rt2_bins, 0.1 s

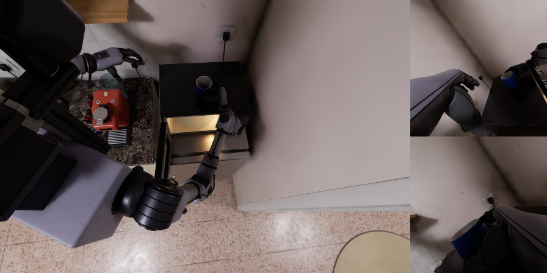R 599 -134 277, 14 97 -21, 97 -9 24, 73, tips 17 4 125, 25 94 125, 5 90 125, -14 86 122, -36 87 109. L 437 137 433, 37 -25 -90, -77 47 -44, 96, tips 15 12 123, 26 -105 124, 5 -106 125, -16 -106 122, -40 -102 103. Base. Camera 56 -312 1070, 36 10 -93, 39 -92 6

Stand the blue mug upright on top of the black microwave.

0 128 128 128 128 128 128 101 128 128 128 128 128 128 128 128 128 128 128 128 128 128 128 128 128 128 128 128 128 0 128 128 128 128 128 128 128 128 128 128 128 128 128 128 128 128 128 128
